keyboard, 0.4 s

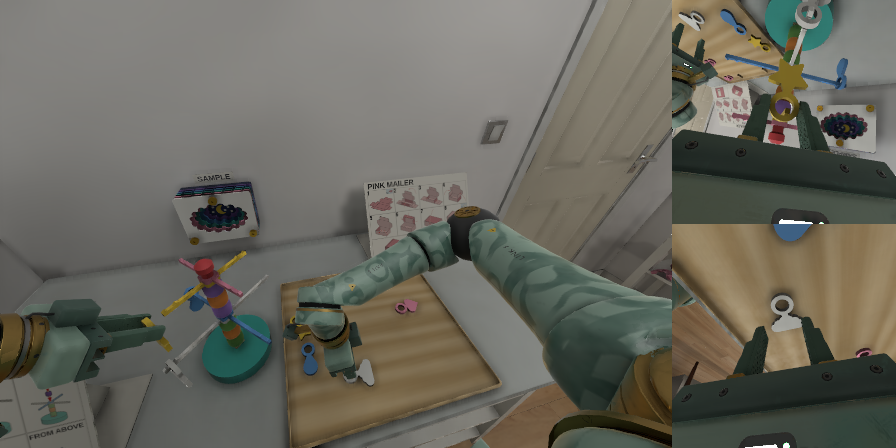R 27 538 256, 26 96 4, -14 0 99, 42. L -298 345 215, 36 70 61, -87 2 50, 32. Base. Head -27 34. Camera 616, 0 57 82, 100 0 0

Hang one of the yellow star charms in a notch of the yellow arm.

L> a5 f2 w3 q1 j1 x32
